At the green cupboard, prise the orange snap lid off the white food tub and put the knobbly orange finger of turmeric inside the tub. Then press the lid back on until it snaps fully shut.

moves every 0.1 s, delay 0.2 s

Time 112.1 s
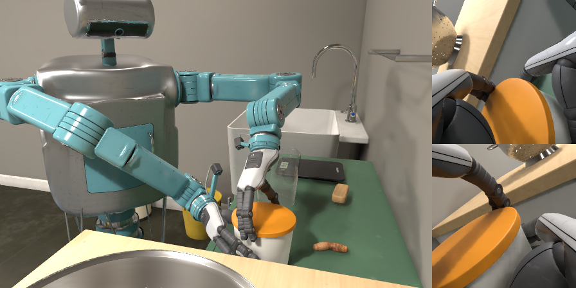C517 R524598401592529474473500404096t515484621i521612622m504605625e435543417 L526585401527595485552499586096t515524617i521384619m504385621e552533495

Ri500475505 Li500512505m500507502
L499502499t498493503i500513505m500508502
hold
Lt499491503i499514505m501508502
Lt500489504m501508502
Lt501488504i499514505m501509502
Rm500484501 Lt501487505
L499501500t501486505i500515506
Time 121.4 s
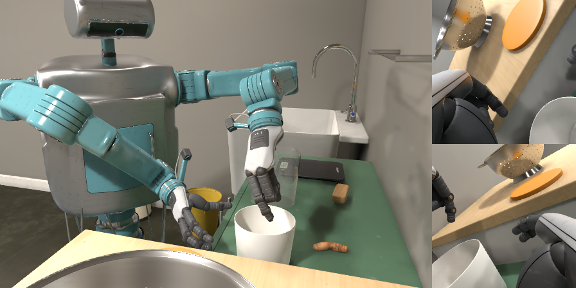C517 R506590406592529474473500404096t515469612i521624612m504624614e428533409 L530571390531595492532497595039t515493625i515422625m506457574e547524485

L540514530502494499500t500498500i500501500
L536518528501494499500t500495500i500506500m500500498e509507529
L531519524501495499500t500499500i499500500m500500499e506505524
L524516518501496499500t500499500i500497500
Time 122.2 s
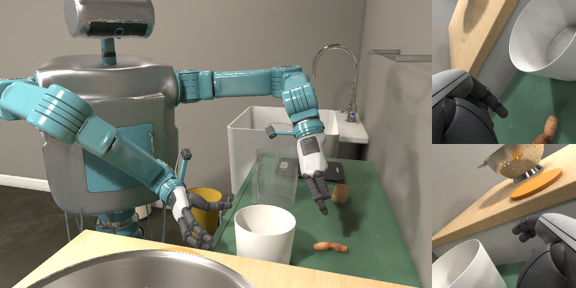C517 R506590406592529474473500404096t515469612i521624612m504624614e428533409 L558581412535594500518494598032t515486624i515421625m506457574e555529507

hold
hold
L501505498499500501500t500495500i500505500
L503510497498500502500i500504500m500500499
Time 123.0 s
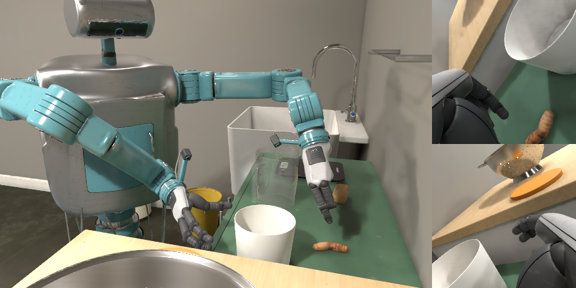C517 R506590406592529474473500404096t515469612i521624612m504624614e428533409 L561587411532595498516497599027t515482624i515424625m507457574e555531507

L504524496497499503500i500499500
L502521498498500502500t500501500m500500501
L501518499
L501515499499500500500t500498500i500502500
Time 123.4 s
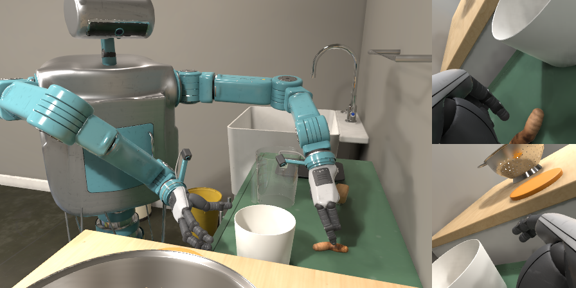C517 R506590406592529474473500404096t515469612i521624612m504624614e428533409 L563598409526596494513503599024t515481624i515426625m506457574e555537506

L500511500t500496500i500504500
L500507500t500499500i500501500
L500504500t500497500i500502500
Lt500501500i500499500
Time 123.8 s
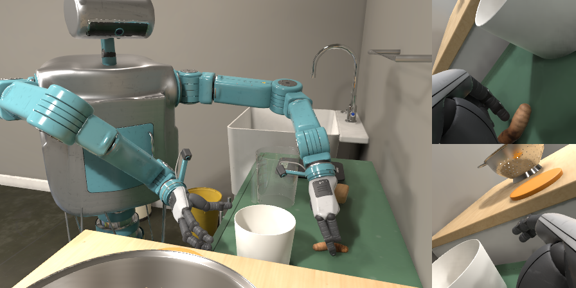C517 R506590406592529474473500404096t515469612i521624612m504624614e428533409 L563604409526596493514504599021t515478624i515428625m506457574e554540506

L500502500
Lt500496500i499504500
Li500504500
Li500505500
Lt501495500i500505500
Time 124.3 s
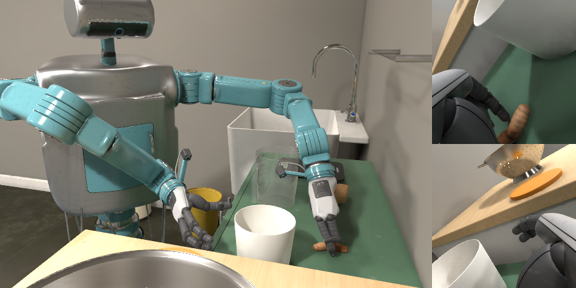C517 R506590406592529474473500404096t515469612i521624612m504624614e428534409 L563604409526596493513504599020t514478624i515429625m506457574e554540505

Li500505500
Lt501495500i500505500
Lt501495500i500505500
Lt501494500i500505500
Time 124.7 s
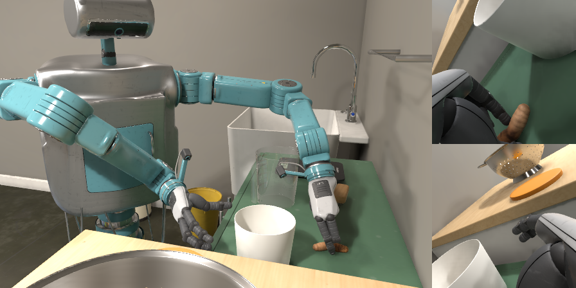C517 R506590406592529474473500404096t515469612i521624612m504624614e428533409 L563604409526596493513504599014t514475624i515435625m506457574e554540505

Lt501494500i500505500
Lt501494500i501505500
Lt501493500i501506500
Lt501496499i500503499
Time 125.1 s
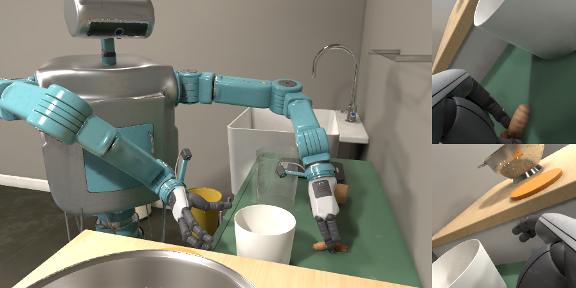C517 R506590406592529474473500404096t515469612i521624612m504624614e428533409 L563604409526596493514504599008t514471625i516441626m506457574e554540505

Lt502492498i501506498m500500499
Lt502488496i501510496m500500497
Li502510496
Lt502487496i502512496m500500497
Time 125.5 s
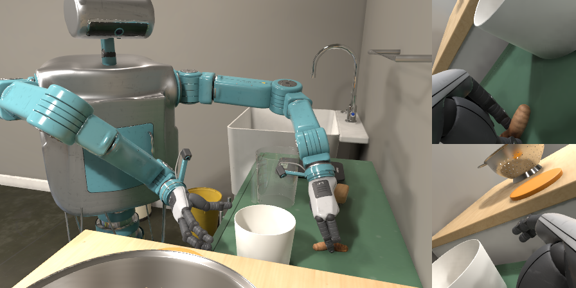C517 R506590406592529474473500404096t515469612i521624612m504624614e428533409 L563604409526596493514504599006t514470625i516442626m506456574e554540505

Lm500500497
Lm500500497
Lm500500497
hold
Lt503487497i502511496m500500497
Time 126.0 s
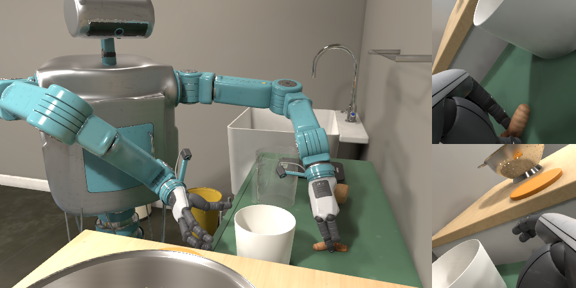C517 R506590406592529474473500404096t515469612i521624612m504624614e428533409 L563604409526596493514504599005t514469624i516443626m506456569e554540505

L500501500
L500499500m500500497
L500495500e501494500
L500488500500500501500m500499498
L500479500501502502500
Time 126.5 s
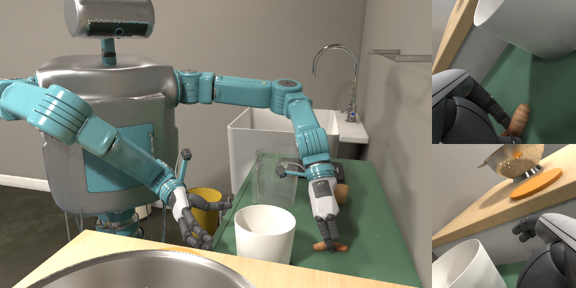C517 R506590406592529474473500404096t515469612i521624612m504624614e428533409 L563604409526596493514504599005t515469625i516443626m507456565e554540505

L499471500501503503500
L497464500501505503500
L494459499502507504500
L489458497502508505500
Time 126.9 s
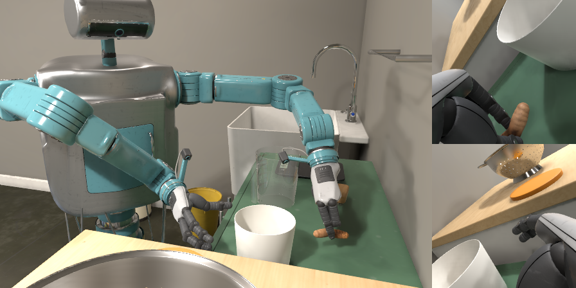C517 R506590406592529474473500404096t515469612i521624612m504624614e428534409 L562594409522597493517503599005t515469625i516443626m507455564e555537506

L482461496502508505500
L474469494502508505500e497486491
L465479492502508505500
L459489491501508506500
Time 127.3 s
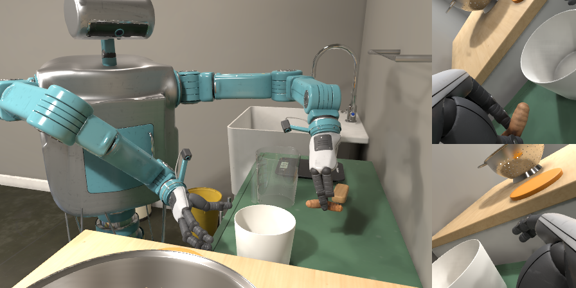C517 R506590406592529474473500404096t515469612i521624612m504624614e428534409 L556577408515599493528502596005t515469625i516443626m507455564e555532505

L456497490501509506500t500488497m500500499
L458502490502508505500
L461503491502507504500
L469503494501505504500e497500489
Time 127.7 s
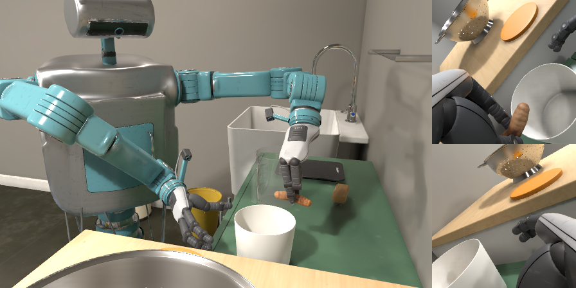C517 R506591406592529474473500404096t515469612i521624612m504624614e428533409 L539573404507600494539503592005t515469625i516443626m507455563e553529500

L479502496500504503500e498499493
L489501497
L495500499
hold
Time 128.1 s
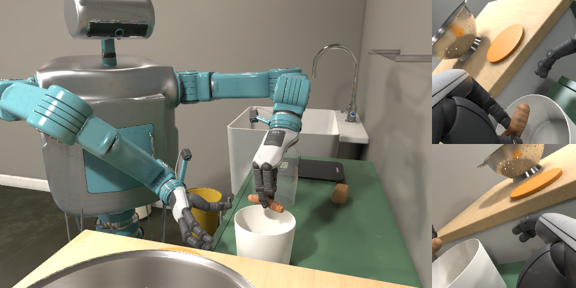C517 R506590406592529474473500404096t515469612i521624612m504624614e428534409 L527574401502600495546504589005t515469625i516443626m507455563e552529495

hold
hold
hold
L500505500
L500511500
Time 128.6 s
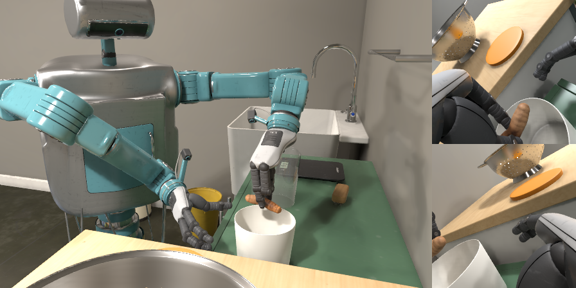C517 R506590406592529474473500404096t515469612i521624612m504624614e428534409 L526574401502600495546504589005t515469625i516443626m507455563e551529494

L500520500
L500527500
L500533500
L500534500
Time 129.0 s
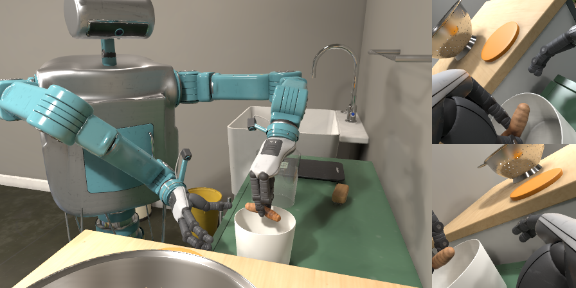C517 R506590406592529474473500404096t515469612i521624612m504624614e428534409 L526580401502600495546504589005t515469625i516443626m507455563e551531494

L500532500e499511497
L499529500e499508497
L500523500
L500517500
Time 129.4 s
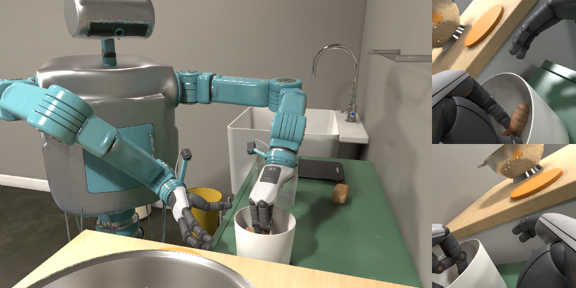C517 R506590406592529474473500404096t515469612i521624612m504624614e428534409 L526594401502600495546504589005t515469625i516443626m507455563e551537494

L500510500
L500507500t500491497i501509497
Lt500497499i500503499
Lt500501500i500499500
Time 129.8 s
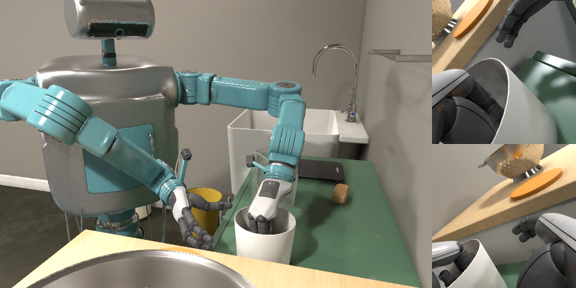C517 R506590406592529474473500404096t515469612i521624612m504624614e428534409 L526601401502600495546504589005t515469625i516443626m507455563e551540493

Lt500501500i500499500
Lt500502500i500498500
Lt500502500i500498500
Lt501505500i500493500m500500502
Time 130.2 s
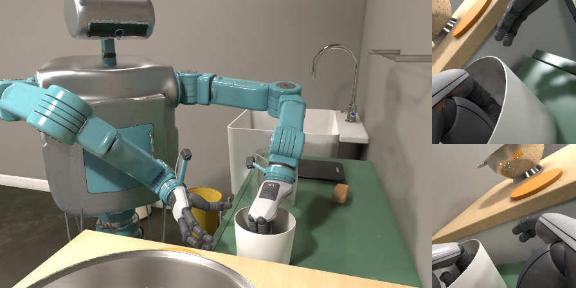C517 R506590406592529474473500404096t515469612i521624612m504624614e428534409 L526601401502600495546504589008t514471625i516441626m507455563e551540493

Lt501503500
Lt500501500i499495500m500501507
Lt500499500m500501504
Lm500501507
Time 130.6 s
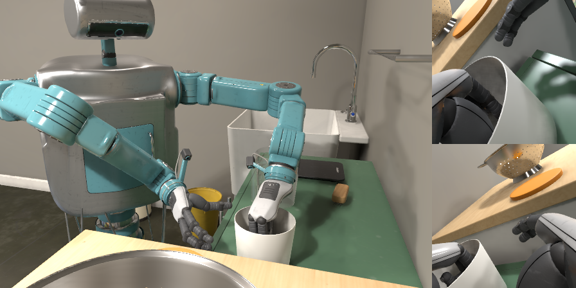C517 R506590406592529474473500404096t515469612i521624612m504624614e428534409 L526601401502600495546504589015t515475625i516435626m507455565e551540493

Lm500500505
Lm500500505
hold
hold
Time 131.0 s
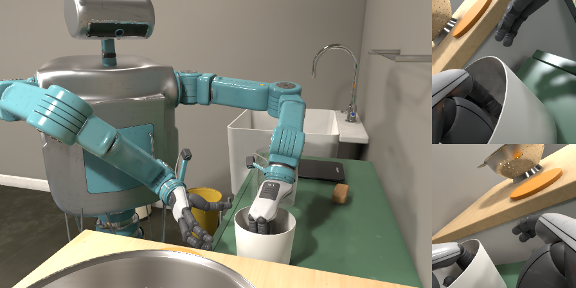C517 R506590406592529474473500404096t515469612i521624612m504624614e428534409 L526601401502600495546504589014t515474625i515433626m507457572e551540493

L500498500
L500495500
L500488500
L500480500
L500471500
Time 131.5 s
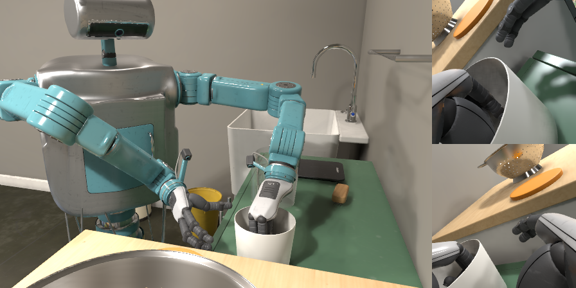C517 R506590406592529474473500404096t515469612i521624612m504624614e428534409 L526600401502600495546504589014t515474625i515433626m507457574e551540493

L500464500501500500500
L500460500
L500461500e499481499
L500470500
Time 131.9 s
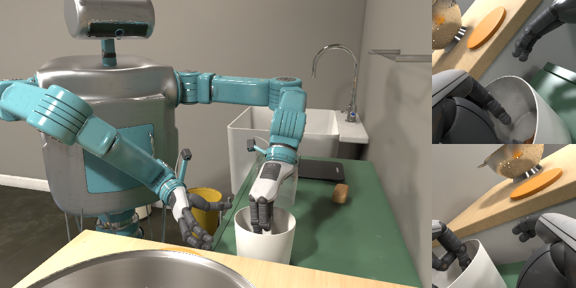C517 R506590406592529474473500404096t515469612i521624612m504624614e428534409 L526589401502600495546503589014t515474625i515433626m507457574e551536494

L499480500
L500491500
hold
hold
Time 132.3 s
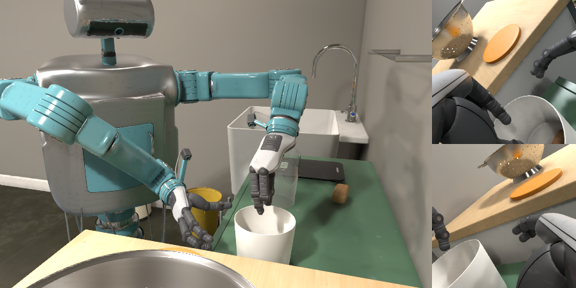C517 R506590406592529474473500404096t515469612i521624612m504624614e428533409 L526576401502600496546503589014t515474625i515433626m507457574e551530494

hold
Lt500507501i500490500m499499505
Lt499527500i500473498m498489522
Lt499545494i503452490m496455540
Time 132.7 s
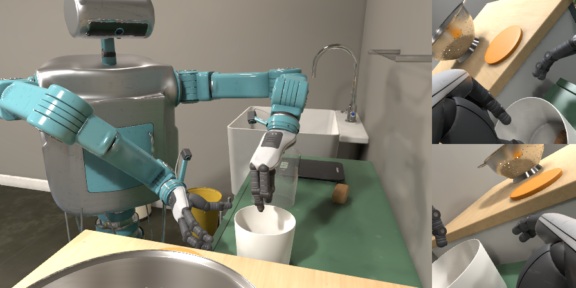C517 R506590406592529474473500404096t515469612i521624612m504624614e428533409 L526575401502600496546503589014t515474625i515433626m507457574e551529494

Lt500550484i502453484m496423529
Lt500537482i506466484m500426508
Li504483489
Lt501508493
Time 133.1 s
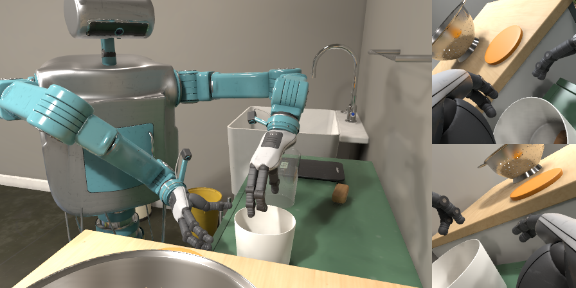C517 R506590406592529474473500404096t515469612i521624612m504624614e428533409 L526575401502600496546503589096t514524617i517382615m502398617e551529494

Lt501503497i501497498
hold
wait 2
L499498499
L497497497
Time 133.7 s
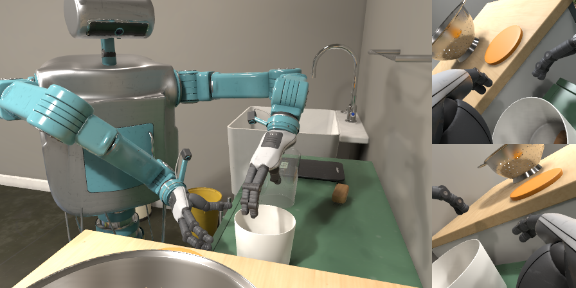C517 R506590406592529474473500404096t515469612i521624612m504624614e428533409 L526575401502600496546503589096t515536607i521370607m504370608e551529494

L492493492499501499500
L487490486499501498500t500497502i500503503m500502503
L479487477499501497500t500499500i500502501m500500501
L472487469498501496500t500496503i500503502m500501501
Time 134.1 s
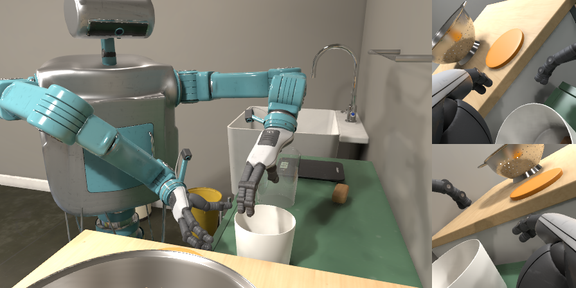C517 R506590406592529474473500404096t515469612i521624612m504624614e428533409 L524573399503600495546503588096t515536607i521370607m504370608e551529492

L466490464498502496500t500497503i500503502m500503502e478488463
L464493462497502496500t500499501m500502501
L463496460497502496500i500501501m500502502
L462499460497501496500t500500499m499500500
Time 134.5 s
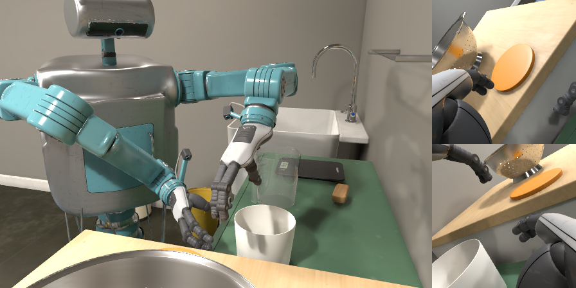C517 R506590406592529474473500404096t515469612i521624612m504624614e428534409 L511568385508599493549502587096t515533610i521374610m504372611e544525479

L462501460497501495500t500497502i500502501m500501501
L463501460497502495500t500500501i500499500e457498464
L466500464497502496500t500499502i500501501m500501501e457499469
L472500469497501497500t500496502i500504502m500503501e460501475
